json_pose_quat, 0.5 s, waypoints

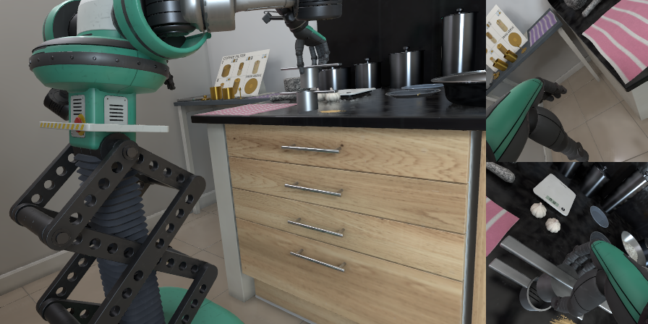R 617 -163 949, 0 0 -100, 100 -8 0, 51, tips 15 10 124, 22 77 126, 4 77 126, -12 69 121, -28 70 109. L 431 417 937, 0 0 -100, -100 0 0, 96, tips 15 12 123, 21 -106 124, 4 -106 125, -13 -107 122, -28 -104 102. Base. Camera -386 -826 955, 68 69 -24, 69 -72 -11
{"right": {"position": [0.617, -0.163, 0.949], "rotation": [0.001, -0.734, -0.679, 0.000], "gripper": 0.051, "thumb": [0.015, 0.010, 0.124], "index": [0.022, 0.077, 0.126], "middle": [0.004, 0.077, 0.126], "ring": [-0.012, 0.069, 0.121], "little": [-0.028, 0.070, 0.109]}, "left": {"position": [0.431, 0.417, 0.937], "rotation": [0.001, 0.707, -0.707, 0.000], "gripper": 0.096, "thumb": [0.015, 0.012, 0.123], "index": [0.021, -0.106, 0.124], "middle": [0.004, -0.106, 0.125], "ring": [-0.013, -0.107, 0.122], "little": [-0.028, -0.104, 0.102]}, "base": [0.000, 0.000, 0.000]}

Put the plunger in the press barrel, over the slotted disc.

{"right": {"position": [0.604, -0.159, 0.948], "rotation": [0.001, -0.742, -0.670, 0.003], "gripper": 0.037, "thumb": [0.018, 0.045, 0.117], "index": [0.021, 0.055, 0.121], "middle": [0.005, 0.062, 0.122], "ring": [-0.012, 0.068, 0.121], "little": [-0.028, 0.071, 0.109]}, "left": {"position": [0.432, 0.417, 0.937], "rotation": [0.000, 0.707, -0.707, 0.000]}}
